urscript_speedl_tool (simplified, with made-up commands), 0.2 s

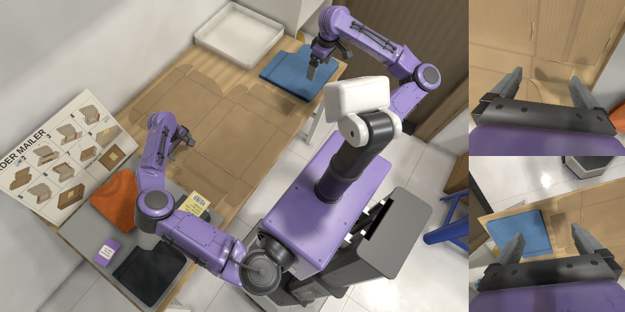R 298 853 801, 0 100 0, -64 0 -77, 94. L -222 1036 570, 11 99 12, -60 16 -78, 94. Base. Camera 1867, -1 89 46, 100 1 0

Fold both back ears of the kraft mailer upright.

right: speedl(in_tool([0.000, 0.000, 0.000, 0.00, 0.00, 0.00]), a=5)
right: rq_move(0)
left: speedl(in_tool([-0.009, 0.047, 0.007, -0.20, -0.04, -0.07]), a=5)
left: rq_move(0)
set_base([0.000, 0.000, 0.00])
